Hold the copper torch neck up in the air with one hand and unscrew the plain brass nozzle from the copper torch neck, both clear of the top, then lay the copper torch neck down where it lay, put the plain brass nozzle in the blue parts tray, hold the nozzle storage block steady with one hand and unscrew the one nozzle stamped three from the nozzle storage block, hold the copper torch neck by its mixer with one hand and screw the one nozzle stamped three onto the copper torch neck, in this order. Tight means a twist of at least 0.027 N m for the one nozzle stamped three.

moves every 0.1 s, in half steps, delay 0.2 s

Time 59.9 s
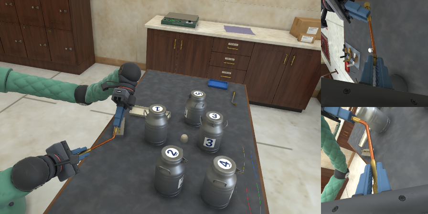C533 R448649403541539582551565444011e313678330 L471635423485566426519575563007e406669538

L496496499516430579500
L498496500518430578500
L498496500518428580500
L496496500518430576500
L496496500518428578500e501502490
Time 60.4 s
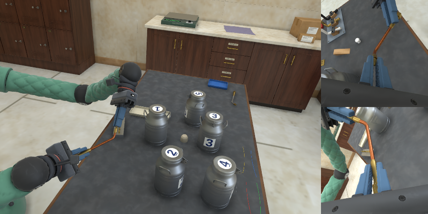C533 R448649403541539582551565444011e313678330 L471635423484566426431546556007e406668539

L496494499518428578500
L498496498518428578500
L498494498518428580500
R496496500 L496496500516430579500
L496496500518428578500e500504486
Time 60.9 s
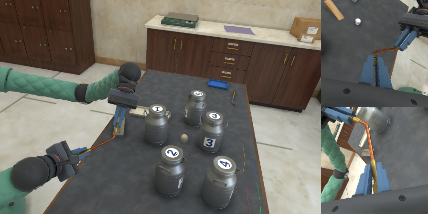C533 R448649403541539582551565444011e313679330 L471635423485566426404473496007e406667540

L498496500518428578500
L498496498518428578500
L498496500518428578500
L496496500518428578500
L496496500518428578500
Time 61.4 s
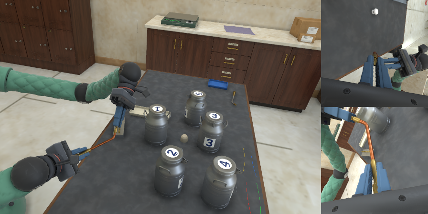C533 R448649403541539582551565444011e313678330 L471635423485566426469426440007e406667540

L498496500518428578500
L498496498518428580500
L498496498516428581500
L496496499518428578500e501502488
L496496500518428578500
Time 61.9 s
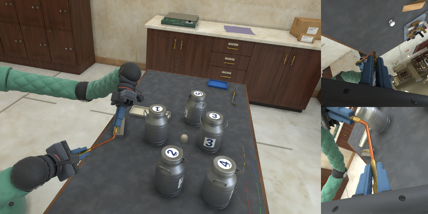C533 R448649403541539582551565443011e313678330 L471635423485566426564450442007e406665542

L496494500517434574500
L498492502510460545500
L499492504
hold
L498494500500500500500
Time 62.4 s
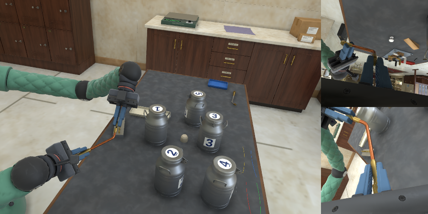C533 R448649403541539582551565444011e313678330 L471634424485566426599504483007e406664543

hold
hold
L500484514
R498500500498498498500 L502468532500502496500
R504518503483492490500 L508456545499512478500
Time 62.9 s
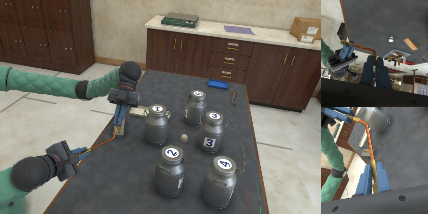C533 R448649403541539582551565444011e313678330 L472634424485566426599504483007e407664543

R511540505468482482500 L510456547499526458500
R515560506455472477500 L509462541503538439500
R519570506448466474500 L510472531507546425500
R519574506448462474500 L507480523510548420500
R519578506449458476500 L506480519515550422500
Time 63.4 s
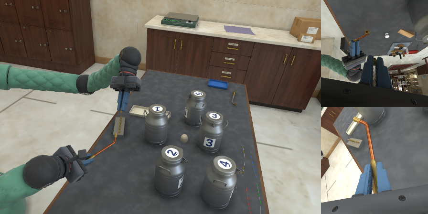C533 R451659405535555576569541440011e316675333 L474624436494571429588470462007e407658549

R517576504455460479500 L506484517519552423500
R513574504464464482500 L506486513521556425500
R506566499478476489500 L506486513525556428500
R500556500489486493500 L504486514528552432500
R498542498495494495500 L504486514527548442500
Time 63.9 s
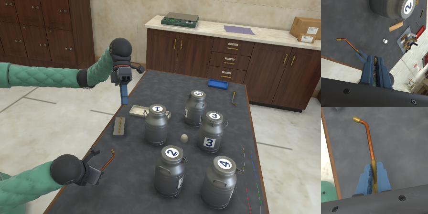C533 R456683406523577560592503461011e324670340 L477621441517579441514439422007e406650556

R498526500 L501488510526544450500
R498512500 L501490510525538457500
R498502500 L501490508522530465500
L500494504512516482500
L498496500
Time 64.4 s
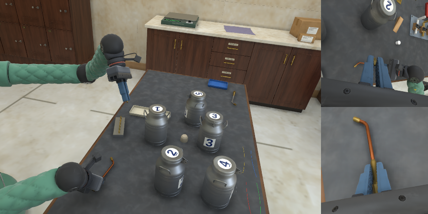C533 R456690406523578559593500464011e324673341 L478619444532581451462463415007e406645559

hold
L496496499500500500500
R496496499500500500529
hold
hold
R498496500
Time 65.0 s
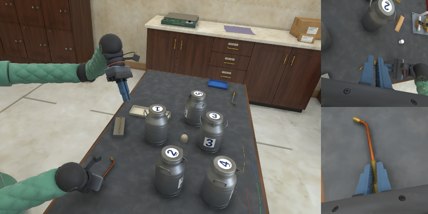C533 R456690406523578559593500464015e324673341 L479619444534581452457468416007e405644560

R498492500
R498472500
R498446500
R496420500
R496400499
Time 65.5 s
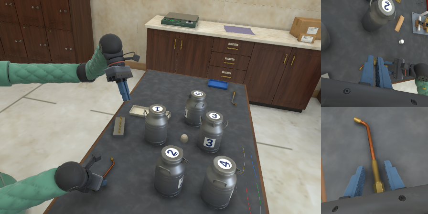C533 R456687406523578559593500464040e324670341 L479619444534581452457468416007e405644560

R498388498
R498388500
R498386500 L498496500
R498392498e527446527
R496398500
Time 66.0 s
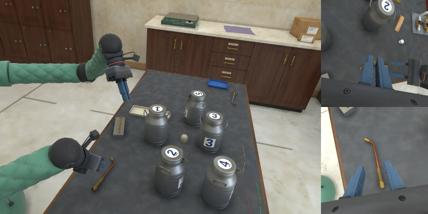C533 R456662406523578559593500464040e327658341 L479619444534581452457468416007e405644560

R496408500
R498422498
R498438498
R496464500
R496486500
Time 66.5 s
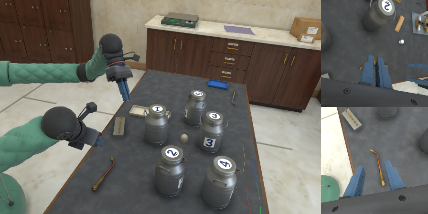C533 R456637406523578559593500464040e331643344 L479619444534581452457468416007e405644560

hold
hold
B500501500
B500505500
B501510500
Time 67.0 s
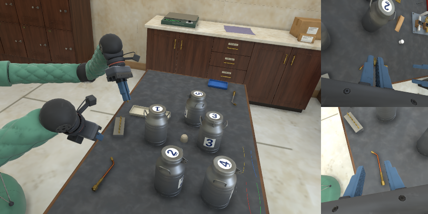C533 R456633406523578559593500464040e331641344 L479619444534581452457468416007e405644560

R498496502 B501515500
B502520500
B502526500
B502530500
B503534500
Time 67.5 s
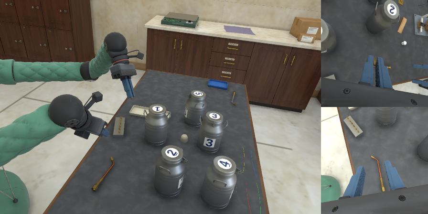C533 R460633413523578559593500464040e335641350 L483619451534581452457468416007e409645566

B503539501
B503543501
B504546500
B504551500
B504552501
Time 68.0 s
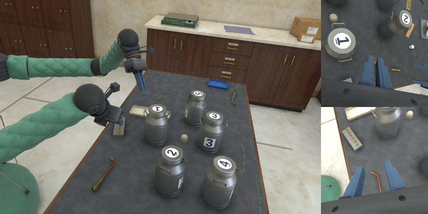C533 R473633433523578559593500464040e348641371 L496619471534581452457468416007e422644587

B504554501
B505558501
B505559500
B505559501
B505558501
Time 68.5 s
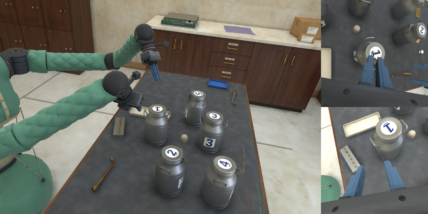C533 R487633456523578559593500464040e361641392 L510619495534581452457468416007e435644607

B505559501
B504560500
B504557500
B504555501
B504554501
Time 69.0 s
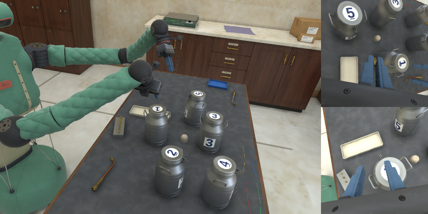C533 R506633487523578559593500464040e382641424 L529619526534581452457468416007e455644640

B504551500
B504548500
B504545501
B504543501
B503537500
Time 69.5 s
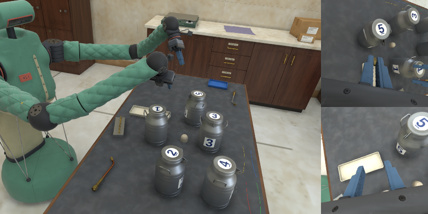C533 R520633509522578559594500465040e393641444 L542619547534581452457468415007e467644659

B502533500
B502528500
B502523500
B502518500
B501514500
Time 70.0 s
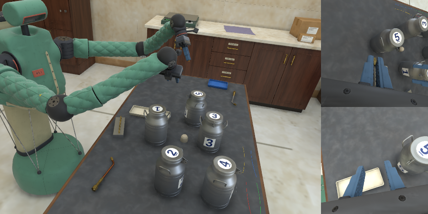C533 R530633526522578559594500465040e405641463 L553619564534581452457468415007e478644679

B500509500
hold
hold
hold
hold
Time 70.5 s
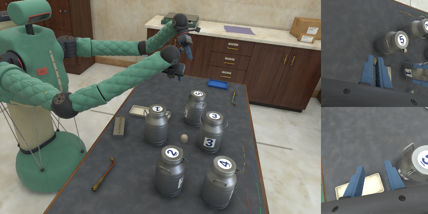C533 R532633529522578559594500465040e408641466 L555619568534581452457468415007e481644682

hold
hold
hold
hold
L515512522504494498500
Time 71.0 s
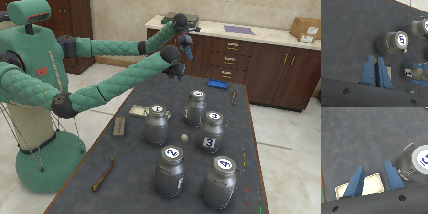C533 R532633529522578559594500465040e408641467 L555619568534581452457468415007e480644683

L536528548507490495500
L551538566507486495500
L557544574509484495500
L560548577511482493500
L560546579511482491500
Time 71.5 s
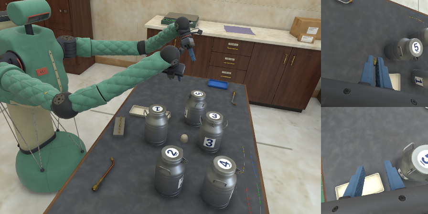C533 R532633529522578559594500465040e408641466 L563626579540582459464473411007e479646688

L560546579511482491500
L560546579511482493500
L560546577509482493500
L560546579509480491500
L560544577509482491500
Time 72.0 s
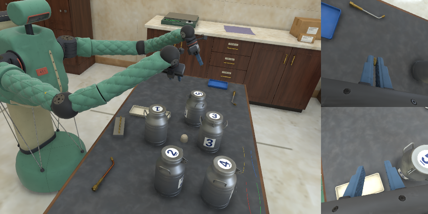C533 R532633529522578559594500465040e408641466 L581640600551582475478485404007e475649697

L560546579511482491500
L560546577511482491500
L558542575509482491500
L553538570507484491500
L546534563507486491500
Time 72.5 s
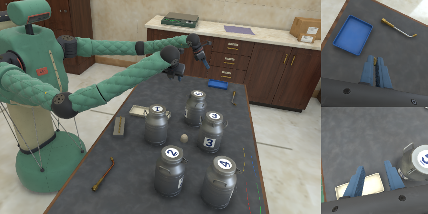C533 R532633529522578559594500465040e408641466 L599655624561579493495495400007e472652703

L536528550507488491500
L529522541505490493500
L515510524
L503498508
hold
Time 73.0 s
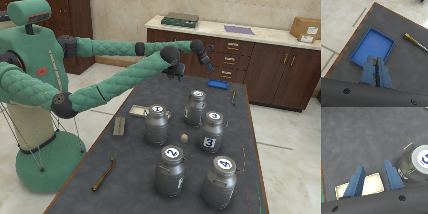C533 R532633529522578559594500465040e407641466 L609663637565576503505500400007e472654705

hold
L514516496
L532536494
L541552493
L543556493
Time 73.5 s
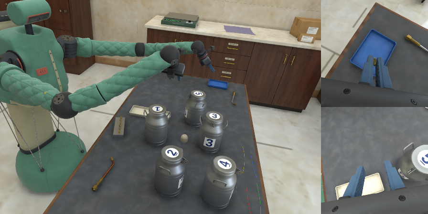C533 R532633529523578559594500465040e407641466 L612666637565576503505500400007e472655704

L537554493
L528548495
L516544498
R496496500 L508540497
L502532500
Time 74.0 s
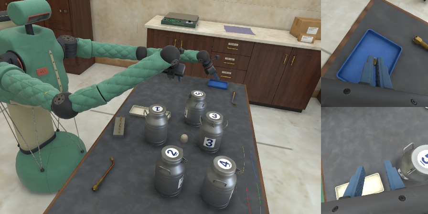C533 R532633529522578559594500465040e408641466 L622681636565576503505500400007e475659694

L498524500
L496510500
hold
hold
hold
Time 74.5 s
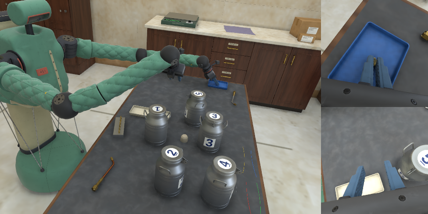C533 R532633529522578559594500465040e407641466 L623689636565576503505500400007e475662693

hold
L498496500
hold
L498494500
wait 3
L498496498500500500513
hold
hold
L496494500
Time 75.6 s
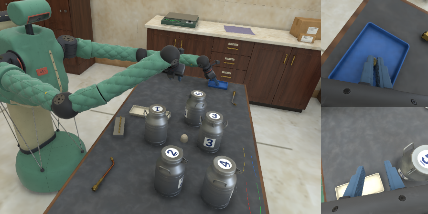C533 R532633529522578559594500465040e408641466 L624689636565576503505500400013e475662693

R483502492499510508500 L496480500
R457512477497528523500 L496458500
R433520462496546535500 L491436495506506499500
R417526452495558543500 L480420486512516501500
R411530449494566547500 L460424471521532504500
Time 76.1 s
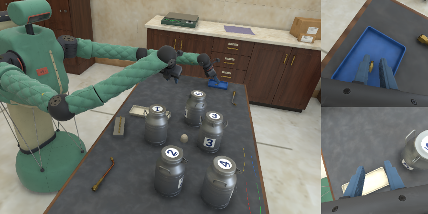C533 R527635526522581554587509451040e405641462 L623684636565576503504500400020e476661693

R409532447492570547500 L436442454529548506500
R407534447490574546500 L418466440535558508500
R409532447487574540500 L411480434535562506500
R409532447486574536500 L411490432533564506500
R407530447486576534500 L411496432531564506500
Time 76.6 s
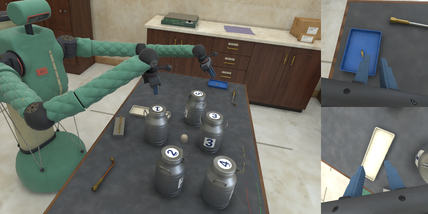C533 R501645510514594533523529407040e387640441 L606669623562579496460527413020e474654700

R407532445486578530500 L407498431531564504500
R411530449483576524500 L409498433528564501500e499492506
R415528452483572522500e447466464 L409498433528566501500e500492502
R424522455484566518500e452462470 L409496433528566499500
R433518460485558512500e461478477 L407498431526566497500
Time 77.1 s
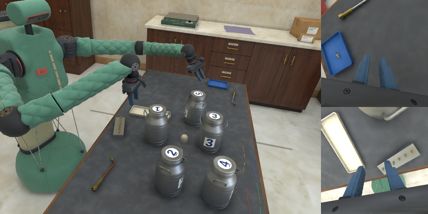C533 R479654497506599513456515412040e373638430 L584668606555582486422544455020e471652706

R442518467485550510500e466470482 L407498431526568497500
R461512477491534507500e474464489 L409500433526568495500
R483502490496516502500e494480499 L409498431523568493500
R494498497 L407496433521568491500
L407496431519568490500
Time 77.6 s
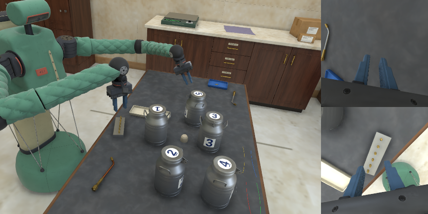C533 R465659488500600500420500440040e359626422 L558668586545585474419551527020e471650707

L409496431519568488500
L407496431519568488500
L405496431516568486500
L407496433514568484500
L409496435512568482500
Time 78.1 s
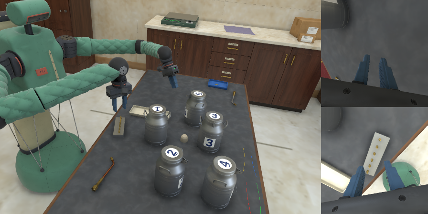C533 R465659488500600500420500439040e359626422 L536668569536586465454550574020e472649705

L407496433512568480500
L405494431511568478500
L409494433509566479500e515500460
L407496433507568479500e515500458
L407494435505566477500
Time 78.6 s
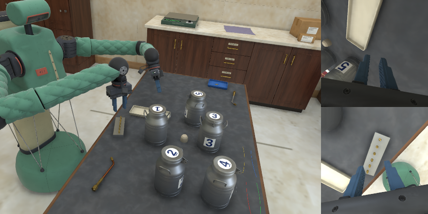C533 R465659488500600500420500439040e359626422 L509667549525585454524541588020e476649696

L407494433505566475500
L409494435503564473500
L407494433501566472500
L410494437501564472500
L412494438499560472500
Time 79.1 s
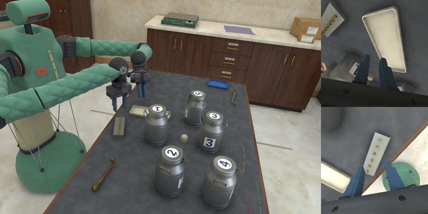C533 R465659488500600500420500439040e359626422 L487667532515583446575526561020e479649686

L425496447497552474500e510502448
L434496454497546478500
L445494460498538480500
L458498473498526486500
hold
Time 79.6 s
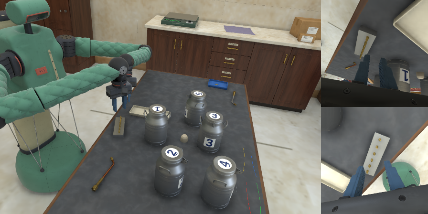C533 R465659488500600500420500439040e359626422 L465666516505579439599503512020e483649670

L496496500498502500500
L498496502
L498498500500500500500
L498498500
hold
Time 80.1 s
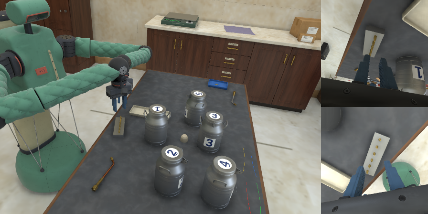C533 R465659488500600500420500439040e359626422 L463666514504579438600500507020e483649669

R500498502
R500498504
hold
hold
hold
R496518502500518500480 L495520491500500500540
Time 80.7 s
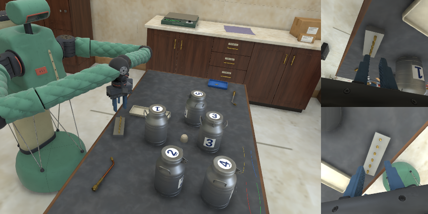C533 R465659489500600500420500439040e360626422 L463666514504579439600500507020e483649669

R497540504500538500500 L489546479500502500540
R497552504500548500500 L489564475500502500540
R497548504500546500500 L493560479500500498540
R495542507500542500500 L494558487500500498530
R495536507500538500500 L495550495
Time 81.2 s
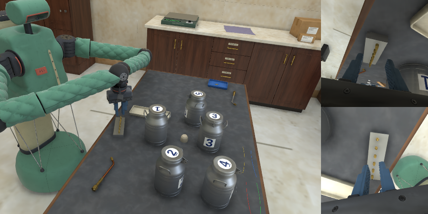C533 R464669489500600500405500468020e359630422 L461679510504579439600500506064e483656665

R495530507500532500500 L496542499
R497522504500524500500 L498530500
R498510502500514500500 L498516502
hold
L498498500
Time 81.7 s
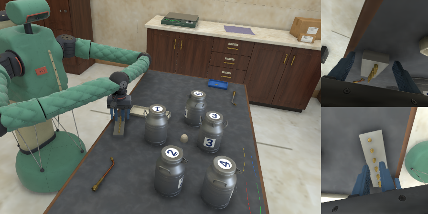C533 R464677490500600500400500493020e359633421 L461689509504579439600500506075e482661665

hold
hold
hold
L500498502
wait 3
R498502502500500500494 L498496502500500500460
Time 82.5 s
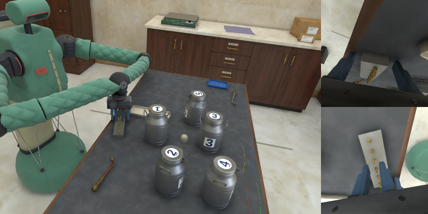C533 R464677490500600500400500493020e359634421 L461690509504579439600500506075e482662665

R498508502 L498496502500500500460
R498512500 L498498500500500500460
R500514500 L498498500500500500460
R500516502 L498498500500500500490
R498518502 L498498500500500500490
R498516500 L498498500500500500490
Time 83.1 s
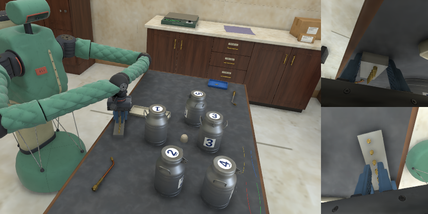C533 R464681490500600500400500493014e359636421 L461690509504579439600500506050e482662665

R498516500
R498516502
R498514502
hold
hold
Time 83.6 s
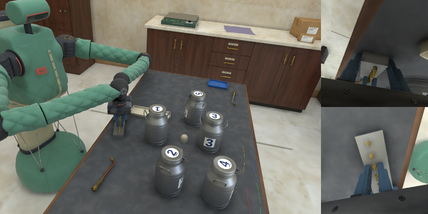C533 R464686490499600500400499493014e359638421 L461690509504579439600500506050e482662665

R498496500
hold
R498498500500500498486
hold
R498496500
hold
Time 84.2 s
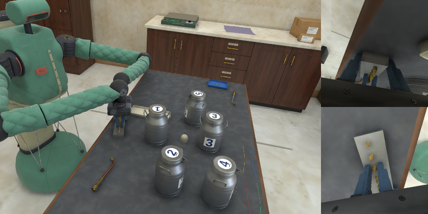C533 R464687490500600500400500493014e358639421 L461690509504579439600500506050e482662665

R498496500500492500500
R498496500500456500500e511500505
R498496500498418500500
R498496500498402500500
R498496500500400500500
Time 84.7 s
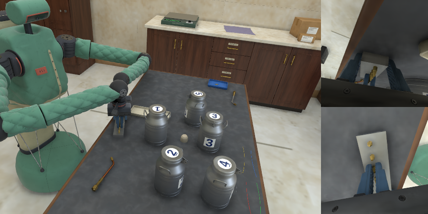C533 R464687490500600500402500479007e358638421 L461690509504579439600500506050e482661665

R498496500500400500500
R498496500500396500500e511502505
R498496502500398500500
R500496502500400500500
R500496502500398500500
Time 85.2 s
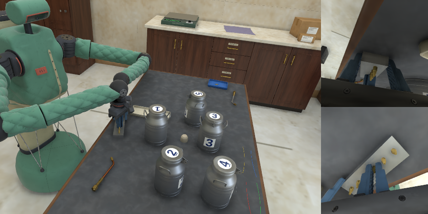C533 R464687490500600500461500408007e358638421 L461690509504579439600500506050e482661665

R498496502500396500500
R498496502500398498500e506502503
R498496502500398500500
R498496502500398500500
R498496502500396500500
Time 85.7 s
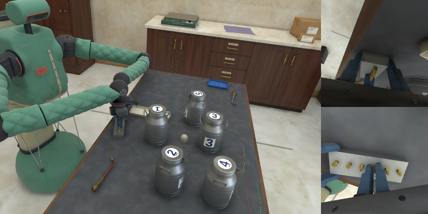C533 R464687490500600500553500415007e358638421 L461690509504579439600500506050e482661665

R498496502500396500500
R498496502500398500500e506502501
R498496502502396500500
R498496502500398500500
R498496502500400500500
